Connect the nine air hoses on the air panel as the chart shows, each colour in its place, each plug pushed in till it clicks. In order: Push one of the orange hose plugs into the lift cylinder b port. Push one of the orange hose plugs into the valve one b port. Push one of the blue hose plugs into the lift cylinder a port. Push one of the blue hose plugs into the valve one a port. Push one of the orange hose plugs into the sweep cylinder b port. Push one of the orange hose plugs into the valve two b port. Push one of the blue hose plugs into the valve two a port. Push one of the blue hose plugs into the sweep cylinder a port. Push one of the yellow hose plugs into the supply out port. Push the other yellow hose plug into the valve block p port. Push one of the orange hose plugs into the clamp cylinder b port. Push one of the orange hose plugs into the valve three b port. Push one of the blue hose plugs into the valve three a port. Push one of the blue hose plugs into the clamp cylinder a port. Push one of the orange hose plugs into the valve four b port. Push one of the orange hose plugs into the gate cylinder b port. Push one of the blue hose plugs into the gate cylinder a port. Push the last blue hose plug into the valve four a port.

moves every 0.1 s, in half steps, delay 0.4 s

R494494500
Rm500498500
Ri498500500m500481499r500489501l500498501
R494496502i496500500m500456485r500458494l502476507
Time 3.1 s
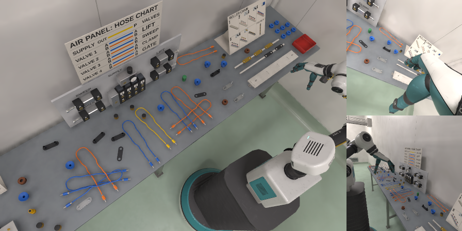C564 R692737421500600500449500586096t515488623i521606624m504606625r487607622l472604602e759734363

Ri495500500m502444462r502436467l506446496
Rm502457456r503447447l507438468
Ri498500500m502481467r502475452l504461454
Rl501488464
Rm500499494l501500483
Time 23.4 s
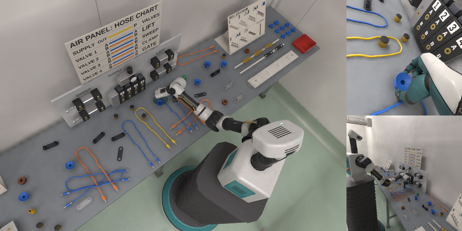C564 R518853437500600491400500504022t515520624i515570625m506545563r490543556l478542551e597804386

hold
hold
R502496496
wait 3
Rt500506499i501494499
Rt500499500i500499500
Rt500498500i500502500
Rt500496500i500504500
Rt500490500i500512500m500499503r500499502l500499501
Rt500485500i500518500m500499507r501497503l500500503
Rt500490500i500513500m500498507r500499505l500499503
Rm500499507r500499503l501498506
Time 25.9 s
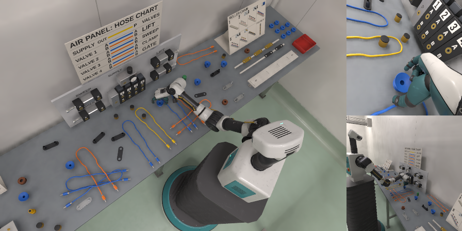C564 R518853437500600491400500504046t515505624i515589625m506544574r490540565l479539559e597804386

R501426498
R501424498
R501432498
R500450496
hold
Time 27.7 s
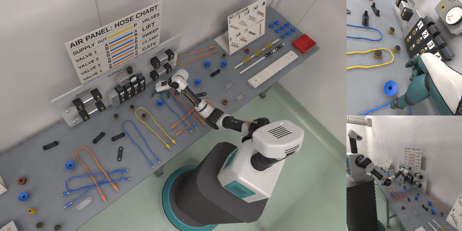C564 R518832437500600491400500504071t515489623i515605624m506544574r490540566l479539560e597802389

R555504499491492501500t500516501i500489502
R586510501487490501500t500515499i500489501
R601510501485488500500t500510495i500488497
R617512501483486499500t500509489i500489492
R626510499481486499500t501511484i501486482
R632510497479486498500t501510487i501489485
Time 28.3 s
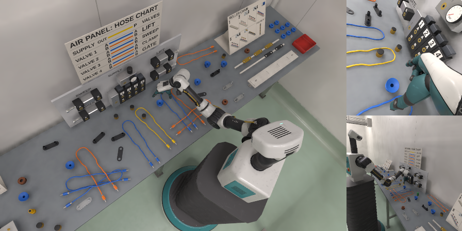C564 R524833437500599488400500500056t515500625i515598626m506544574r490540566l479539560e605804392

R631506492480486496500t501512492i501490491
R627504493481486494500t501510497i501490498
R619502491481488494500t502513499i502488500
R603500491483492493500t500500499i500499499
R586500493487494495500t500501499i500499499m500500498r500500498l500500498
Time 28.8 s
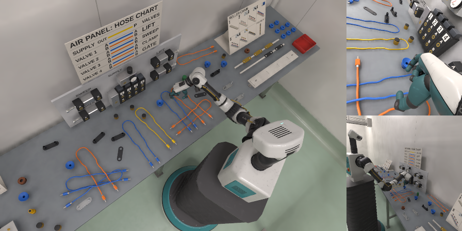C564 R553836437503597474401500489029t516516608i516577608m506544574r490540566l479539560e637799403

R552498496t500502500i500496500m500500501r499500500l500499500
R521498496496498498500t500497500i501496500m500500501r499500500
Rt500499500i501493499m500500499r500500499l500500499
Rt500502500i500499500m499500500r501500501l500501500
Rt500504499i500498499m500500499r501500500
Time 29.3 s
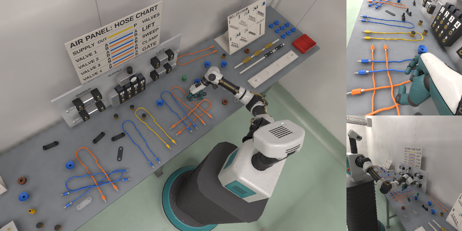C564 R578837436510592463402503481016t517525606i517569607m506544573r490540565l479539559e658785409

Rt501504500i500500501m500500501r500500501l500500501
Rt501500500i500499500
R500498500t501502499i501497499m500500499r500500499l501500499
Rt500501500i500499500m500500501r500501500l501500500
Rt500503499i500497499m500500499r500500499l501500499
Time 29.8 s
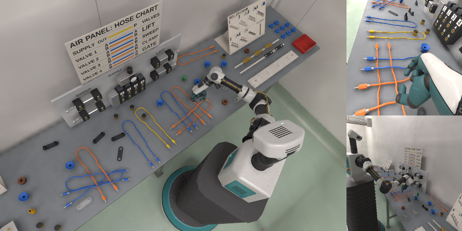C564 R579837435510592462402503481010t517528606i518563607m506543574r490540566l478539560e658785409

Rt500501501i499502501m500500501r500500501l500500501
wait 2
B499499502
B494497509
B487493519
B481489530
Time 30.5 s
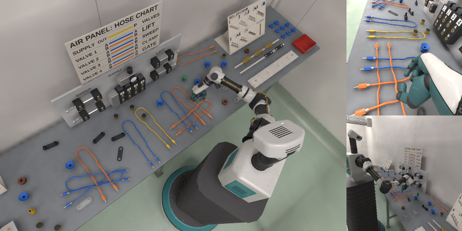C564 R579837436510592462402503481008t518531606i518563608m506543574r490540566l479539560e658785409

B475485539
B469481548
B465478554
B463476560
B461475562
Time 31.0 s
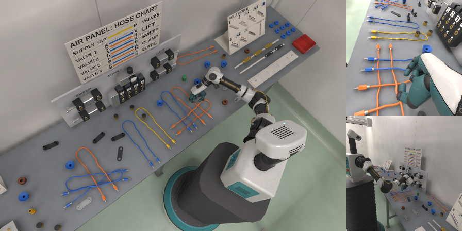C564 R577837433513592463404503473008t518531606i518564608m506543574r490540566l479539560e658785413

B460475563
B460475563
B463476560
B465478556
B469480549
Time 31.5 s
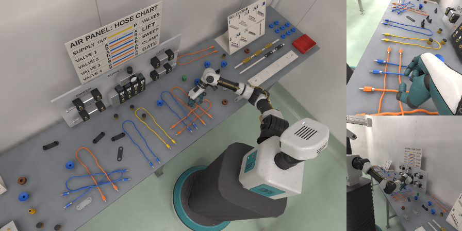C564 R575837426520592466411503455008t518531606i518564608m506543574r490540566l479539560e657786422

B473483543
B478487534
B485492524
B492495513
hold
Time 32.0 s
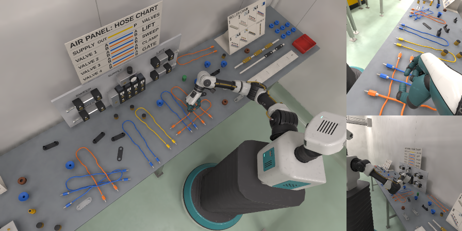C564 R573837418526592471421503438008t518531606i518564608m506543574r490540566l479539560e654786430

hold
hold
R500498500
hold
hold
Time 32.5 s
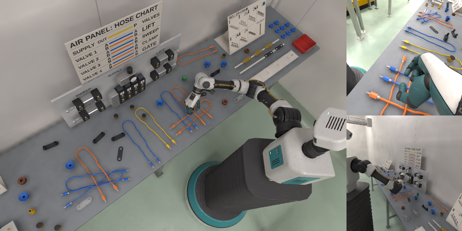C564 R573837415528592473425503434008t518531606i518564608m506543574r490540566l479539560e653786432

hold
hold
hold
R516514501499498498500
R531530504496498498500
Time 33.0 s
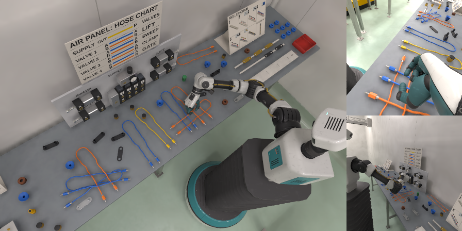C564 R572837415528592473425503434008t518531606i518564608m506543574r490540566l479539560e653786432

R545544507493496498500
R548548507494496499500
R544546505494498499500
R535538504496498501500
R521522502
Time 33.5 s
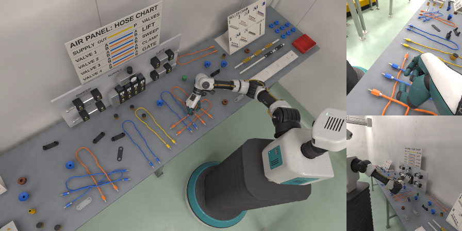C564 R577842416529591471426502433008t518531606i518564608m506543574r490540566l479539560e656785433

hold
hold
R499498498
hold
hold
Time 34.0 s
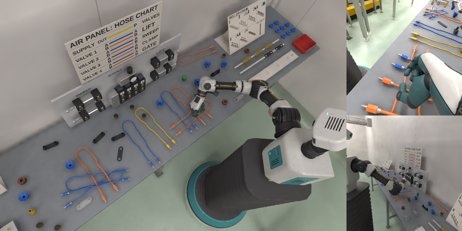C564 R584850417530590468427500431008t518531606i518564608m506543574r490540566l479539560e660786433

R508510491501502502500t500497500i500502500
R515524484504504505500
R520534477506506505500i500502500
R520536477506506505500
R515534484505504504500
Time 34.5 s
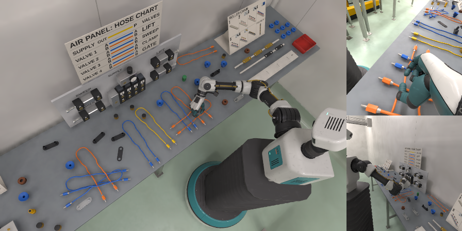C564 R585852417529590469427500432009t518529606i518565608m506543574r490540566l479539560e660786432

R510532490
R502526496
R499520496
R498510497
hold
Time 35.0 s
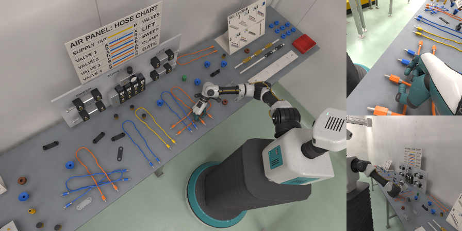C564 R588860414525592471425500434012t518528606i518566608m506543574r490540566l479539560e666788431

R502498499
hold
hold
R500500497
R499502498
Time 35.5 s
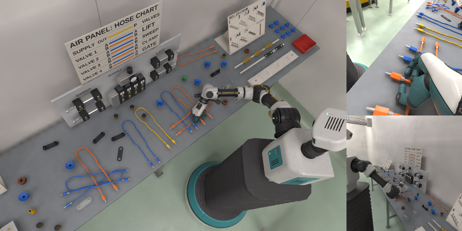C564 R588863413525592471425500434012t518528606i518566608m506543574r490540566l479539560e665791428

hold
hold
Rt499500500
hold
hold
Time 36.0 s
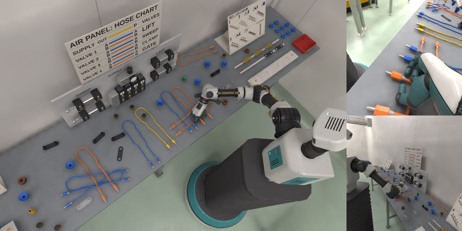C564 R588863413525592471425500434012t518528606i518566608m506543574r490540566l479539560e665791428

Rt499505500i500495500
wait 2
Ri501495500
Ri501495500
Rt500498500
Rt500496500i500495500
Ri500495500
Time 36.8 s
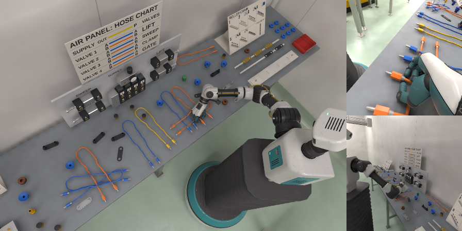C564 R588863413525592471425500434005t518532606i518561608m506543574r490540566l479539560e665791428

R500500497
Ri501495500
hold
Ri501496499
Rt500502500i500498499
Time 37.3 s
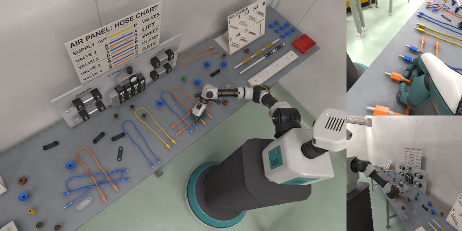C564 R588863413525592471425500434004t518530606i519554608m506543574r490540566l479539560e665791428

Rt501507498i501494496m500500498r500500498l500500498
Rt501513496i502490493m500500497r500500497
Ri502489493m500500497l501500497
Ri502490493m500500497r500500497
Rt501510495i503488492m500500497r500500497l501501497
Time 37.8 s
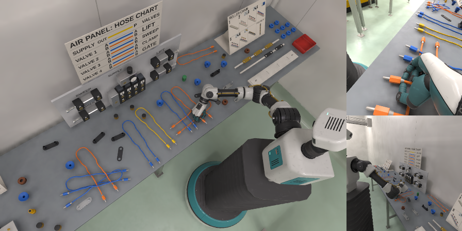C564 R588863413525592471425500434001t518530605i520550607m506543574r490540566l479539560e665791428

Rt501512494i503486491m500500497r500500497
Ri503485490m500500497r500500497l500500498
Rm500500497r500500497l500500498
R499496498m500500497l500500498
R499488498
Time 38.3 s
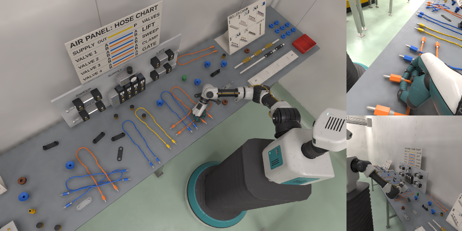C564 R588863413525592471425500434000t518534606i519551608m506544569r490540562l479540556e665791428

R499478498m500500497r500501498l500501498
R500464497t501509495i502488492m500501498
R500456497t501505498i502491495m500501498l500501498
R499448498m500501499r499501499
R499456498l500501499
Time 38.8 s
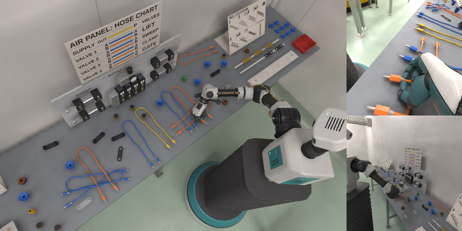C564 R588862413525592471425500434000t518534606i519551608m507544565r491540558l479540553e666790429

Rr499501499
R500490497
hold
Rr500502500
hold
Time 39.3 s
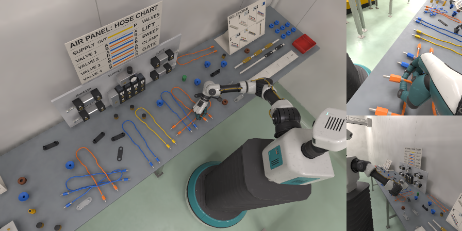C564 R588853413525592471425500434000t517534607i519551609m507545563r490541556l478542551e667781436

hold
R483494480495510504500
R467490462489522506500
R451482444482534509500
R443476437477540510500
R435464433472544509500
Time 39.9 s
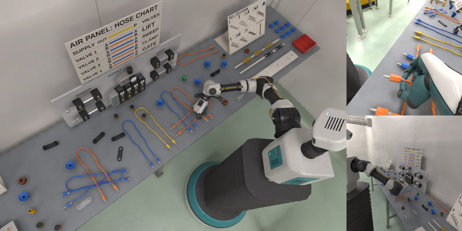C564 R587853413524592470423499436000t517534607i519551609m507545563r490543556l478542551e667781435

R431456434466546508500t501507496i502489493
R429442441461546504500t501508495i503488492
R429434448458544501500t501510494i503487491
R428424461455540493500t501511494i503486490
R428418471455534486500t501512493i503485489
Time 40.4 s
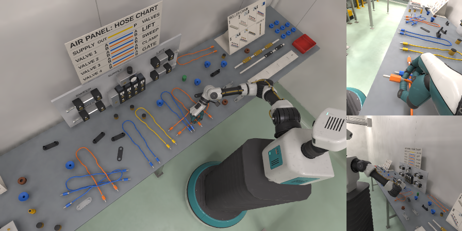C564 R573846398505585447408484465000t517534607i519551609m507545563r490543556l478542551e668786432

R427410489456528475500t502513493
R431408504461524464500
R438410524467520455500
R448416537473518448500
R458418551481518444500
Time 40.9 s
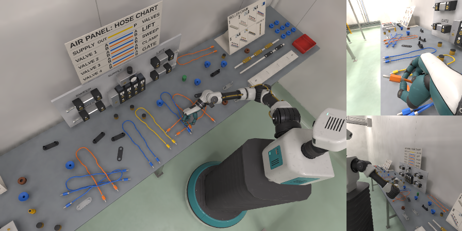C564 R556828389490561422401486501000t518534606i519551608m507545563r490543556l478542551e664791428

R470422557485518444500i503485489
R485424564489522446500
R497426570492524446500
R512424573494526445500
R523424575495526446500
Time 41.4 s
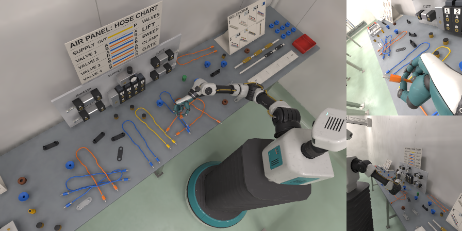C564 R545809396498546411404524515000t518534606i520551608m507545563r490543556l478542551e649786431

R539422573493528448500
R551422569493530448500
R558432564493532450500
R555446557495536454500
R541472552499542458500
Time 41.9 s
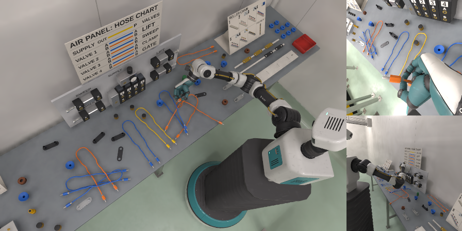C564 R547790416499540409433567531000t518535606i519551608m507545563r490543556l478542551e644772438

R524496549502546463500t501511494i503487491
R507520552507550470500t501507497i502490494r500500499
R495534556511552474500t501505498i502491495
R485542561514556479500t501505497
R482542563514556482500t501506497i502490494
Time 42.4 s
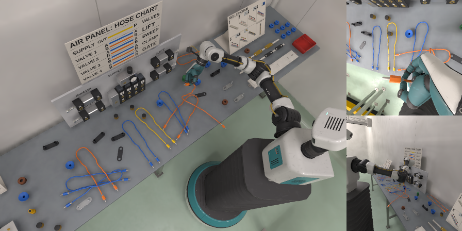C564 R557780429486540409470586542000t518535606i519550608m507545563r490543556l478542551e651754445

R481542564515558486500t501508496i502489493
R479540566516558491500t501509495i503488492
R480538567518558494500t502511494i503487491
R482536566516558495500t502512493i503486489
R483534565516558498500t502513493i504485489
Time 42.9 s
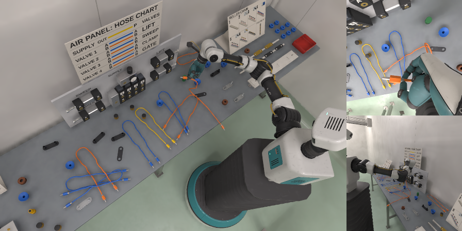C564 R553789445457552426508583554000t517534607i519551609m507545563r490543556l478542551e650759444

R482532563517558500500
R483528558516554501500
R483524550514548502500
R479522543511540502500
R478518534507528500500
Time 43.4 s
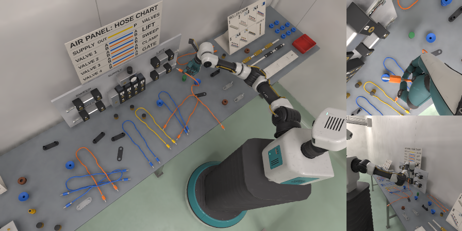C564 R547800464431563465541575552000t517535606i519550608m507545563r490543555l478542551e645771439

R483512518504516499500
hold
Rt501511494i503486491
Rt501507497i502490494
Rt501505497i502491494
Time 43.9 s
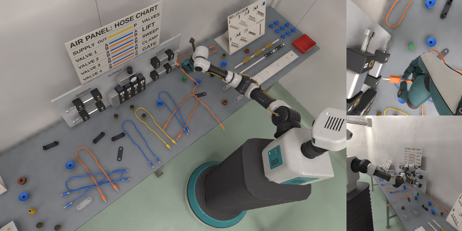C564 R542806476424564491555571543000t517535606i519550608m507545563r490543556l478542551e633780430

Ri502491494
hold
R502494496
R502494496
hold
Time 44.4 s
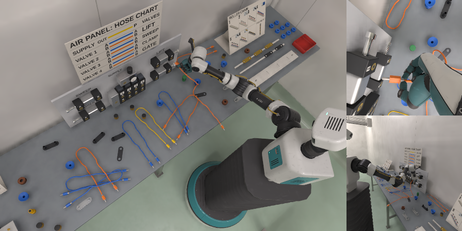C564 R542806476424564492555571544000t517534606i519551608m507545563r490543555l478542551e633780430

hold
R499502506
R498508514
R497512520
R497512520
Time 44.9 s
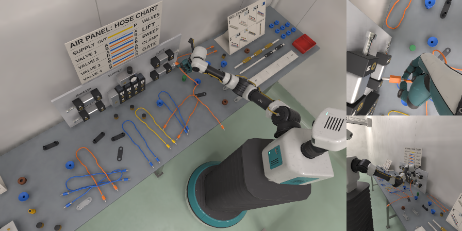C564 R542806476424564492555571544000t517534606i519551608m507545563r490543556l478542551e633780430

R499510518
R498508517
R496504515
R494502512
R494498509
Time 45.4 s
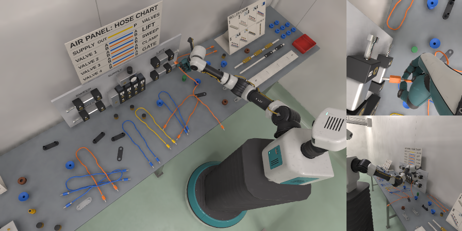C564 R541809480424564491555571544000t517534606i519551608m507545563r490543555l478542551e630780429

R493496508
R495494506
R496496505
hold
Rt501506497
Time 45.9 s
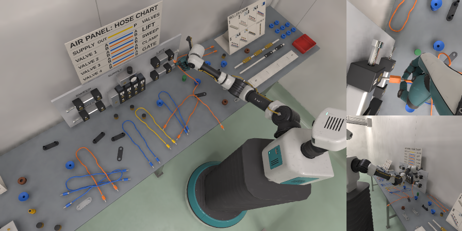C564 R540810483424564491555571544000t517534606i519551608m507545563r490543555l478542551e625779427

R502494499t501508496i502489493
Rt501509495i503488492
Rt501510494i503487491
R499490498t502512493i503485489
R496484495t502513493
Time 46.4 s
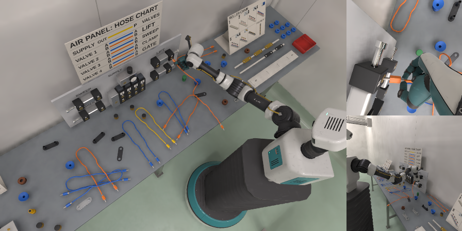C564 R539810484424564492555571544000t517534606i519551608m507545563r490543555l478542551e624779426

R492476493
R488472491
R488474494
R492484499
R494490505
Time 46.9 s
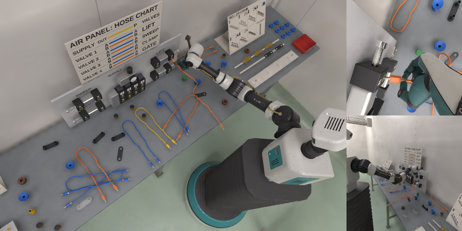C564 R538809484424564491555571543000t517535606i519551608m507545563r490543555l478542551e623778426

R493494508
R492494509
R492492509
R491492512
R490492513
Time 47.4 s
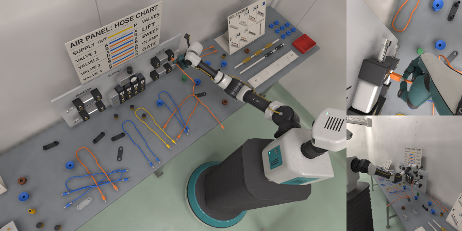C564 R536807484424565491556571543000t517535606i519551608m507545563r490543555l478542551e619777425

hold
hold
R498490504
R500492500
R503492498
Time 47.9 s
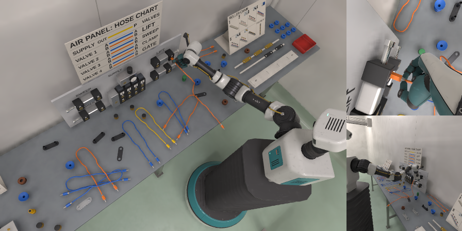C564 R535807485424565491556571543000t517535606i519551608m507545563r490543555l478542551e616774424

R504492495
R504492495
R504492495
hold
hold
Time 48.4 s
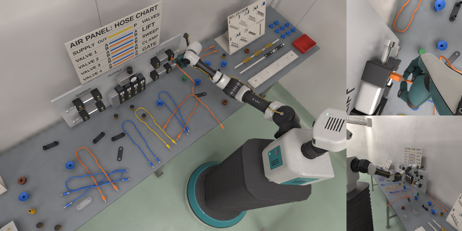C564 R535807485424564492555571543000t517535606i519551608m507545563r490543555l478542551e618776424

hold
Rt501508496i502491493m500500502r500499502l500499501
Rt501501499i500504498m500500505r500498506l501498505
Rt500495502i498513500m500497508r500499506l501498506
Rt500493502i498514499m500499509r500498508l501498507
Rt500493502i498512500
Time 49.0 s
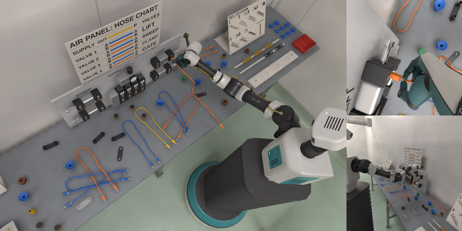C564 R535807485424564492555571543000t517535606i519552608m507545564r490543556l478542551e618776425

Rt500497499i500504500
Rt500500499m500500502l500500501
R506494498r500500501l500500501
R518484497i500499500
R534474495
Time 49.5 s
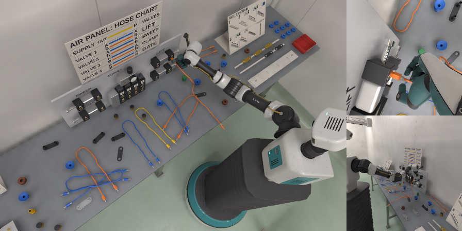C564 R535806485424564492555571544012t517528607i517567607m507544573r490540565l479539559e618776425

R549466486502496499500
R555466477503488498500
R547472470509470496500
R532476466512454493500
R520478463514442492500
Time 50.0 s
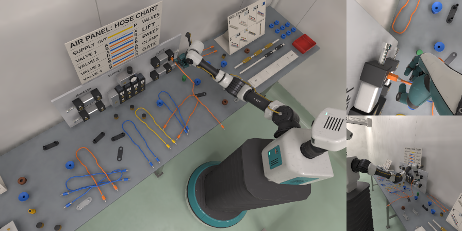C564 R540803484424565492555571544010t517529607i518565608m507543574r490540566l479539560e626777429

R513476458514440492500
R511478454514438495500
R509478456509438496500
R509482456508438497500
R509484456505438496500
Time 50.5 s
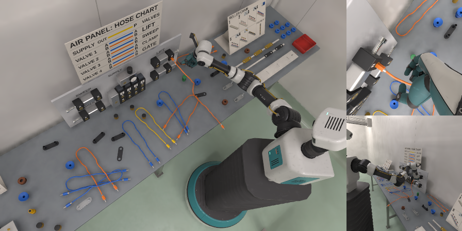C564 R548798476434570473538563568010t517529607i518565608m507543574r490540566l479539560e641772437

R511490454505438496500
R512492456503436498500
R514498455503436500500
R515504456504436502500
R518512457504438502500
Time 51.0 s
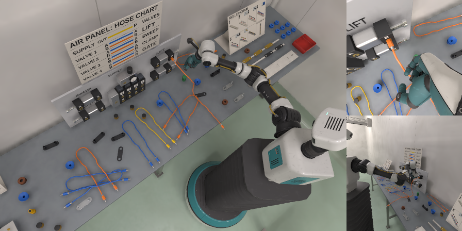C564 R551795465457574449501557582010t517529607i518565608m507543574r490540566l479539560e647765442

R519518458502438503500
R519524458504438505500
R521530462505438506500
R524536462504438509500
R525540464503438510500
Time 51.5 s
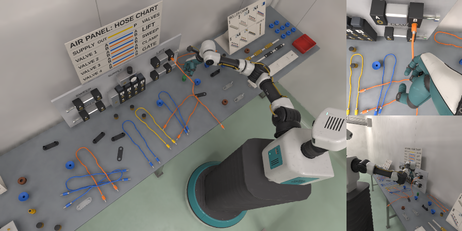C564 R556797454487576436458554573010t517529607i518565608m507543574r490540566l479539560e651761443

R528544464503440510500
R528546464504440512500
R532546463502438513500
R532546463502438513500
R535546464504440515500
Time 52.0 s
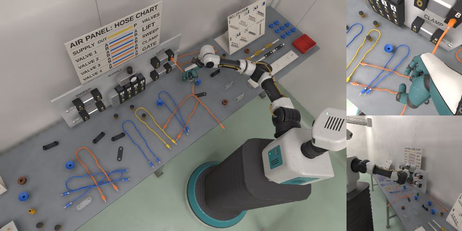C564 R563808445516578440422547540010t517529607i518565608m507543574r490540566l479539560e653761444

R537548462502440516500
R541546464503440518500
R541546464502440519500
R542544466502442519500
R542542466500444517500
